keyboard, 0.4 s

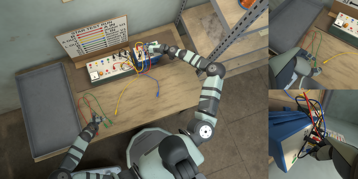R 96 1266 611, -27 56 79, -94 4 -34, 0, tips 7 41 102, 15 40 104, 6 37 60, -8 34 54. L -191 1256 134, 66 65 38, 74 -65 -17, 17, tips 13 -19 104, 13 -60 105, 5 -37 62, -8 -34 56. Base. Camera 2268, 0 97 24, 100 0 0

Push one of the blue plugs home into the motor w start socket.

R> d1 r1 s1 thumb 0 4 0 index 1 -5 -2
